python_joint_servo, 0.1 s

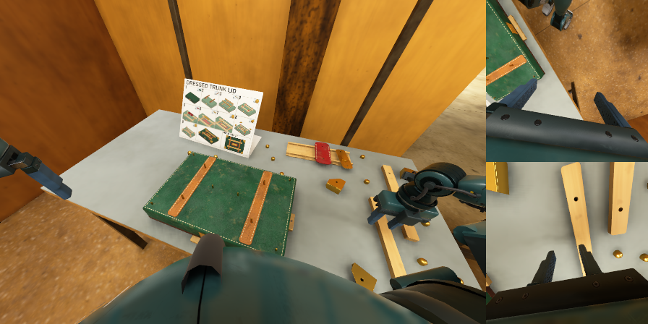R joints 80 105 -107 120 -101 67 43, 252 -472 63, -1 0 -100, -44 -90 0, 45. L joints 144 81 -121 128 -70 102 -113, 310 331 304, 1 0 -100, -34 94 0, 110. Torso joints 417. Base. Head -10 45. Camera 109 -14 547, 70 -12 -71, -17 -98 0
right.servo_j([1.400, 1.832, -1.865, 2.093, -1.768, 1.164, 0.754])
right.gripper.move(0.045)
left.servo_j([2.513, 1.408, -2.113, 2.236, -1.224, 1.787, -1.973])
left.gripper.move(0.110)
torso.move(0.417)
base.move(0.000, 0.000, 0.000)
head.move(-0.174, 0.787)

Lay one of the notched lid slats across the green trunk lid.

right.servo_j([1.392, 1.877, -1.874, 2.022, -1.740, 1.135, 0.632])
left.servo_j([2.512, 1.409, -2.115, 2.237, -1.226, 1.786, -1.973])
head.move(-0.173, 0.785)
